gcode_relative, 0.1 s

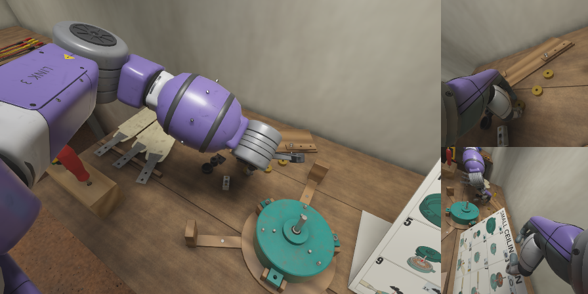R 463 -332 322, 0 0 -100, 61 79 0, 16, tips 17 25 106, 17 69 108, 6 44 74, -10 40 66. L 503 169 30, 0 0 -100, -84 -54 -1, 10, tips 16 -30 123, 16 -66 124, 6 -44 71, -10 -41 63. Base. Head 32 47. Camera 161 43 490, 58 36 -73, 53 -85 0

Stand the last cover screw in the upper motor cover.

T1 G91 G1 X0.0 Y0.0 Z0.0 A0.0 B0.0 C0.0 S16.1
T2 G91 G1 X0.0 Y0.0 Z0.0 A0.0 B0.0 C0.0 S19.5
T2 M100 (thumb) 0.2 1.7 0.4
T2 M100 (middle) -0.1 0.1 -1.8
